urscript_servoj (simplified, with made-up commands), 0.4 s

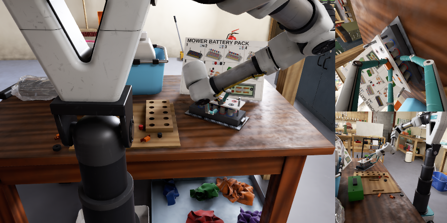R joints 58 53 -111 109 1 -78 4, 576 -341 95, 64 -41 -65, 17 90 -39, 39, tips 0 -20 199, 33 19 199, -18 7 199. Torso joints 480. Base. Camera -447 -154 596, 88 2 -47, 3 -100 0
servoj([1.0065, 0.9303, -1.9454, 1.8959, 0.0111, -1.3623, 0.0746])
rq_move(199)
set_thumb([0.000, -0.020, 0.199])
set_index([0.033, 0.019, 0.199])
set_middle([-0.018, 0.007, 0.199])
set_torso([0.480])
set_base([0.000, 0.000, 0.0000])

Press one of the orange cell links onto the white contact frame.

servoj([0.9846, 0.9094, -1.9469, 1.8475, 0.0005, -1.3367, 0.0909])
rq_move(219)
set_thumb([0.000, -0.017, 0.200])
set_middle([-0.014, 0.010, 0.199])
